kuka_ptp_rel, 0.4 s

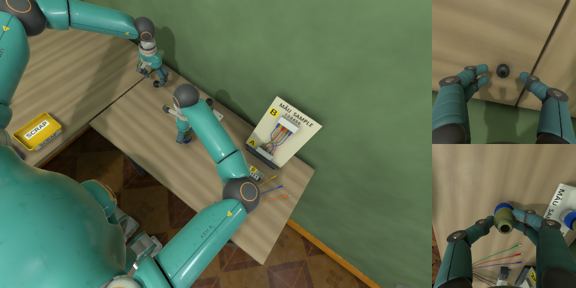R joints 99 32 -64 88 -99 96 -123, 494 15 66, 0 2 -100, 95 32 1, 28, tips 0 -23 145, 12 22 145, -12 23 146. L joints 116 64 -108 76 -69 68 136, 594 295 51, 0 0 -100, -27 96 0, 54, tips 0 36 146, 12 -35 147, -12 -35 147. Torso joints 416. Camera 235 -237 794, 38 18 -91, 65 -75 12

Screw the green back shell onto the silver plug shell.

R: PTP_REL {A1 -0.92, A2 -0.94, A3 1.47, A4 -0.76, A5 -1.35, A6 1.21, A7 38.41}
R: GRIP(13.0)
L: PTP_REL {A1 -0.01, A2 -0.01, A3 0.01, A4 -0.05, A5 0.02, A6 0.01, A7 -0.04}
L: GRIP(53.9)
